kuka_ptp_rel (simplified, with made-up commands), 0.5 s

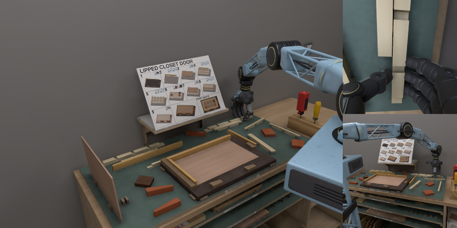R joints 41 83 -1 36 2 58 -25, 767 -614 889, 5 -1 -100, 95 -30 5, 18, tips 0 -24 175, 30 17 178, 0 17 177, -30 17 178. Torso joints 700. Base. Camera -25 807 1610, 64 -65 -40, -72 -69 -5

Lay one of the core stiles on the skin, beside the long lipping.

PTP_REL {A1 -1.28, A2 -6.46, A3 -1.79, A4 8.03, A5 -1.10, A6 -2.84, A7 1.79}
GRIP(3.4)
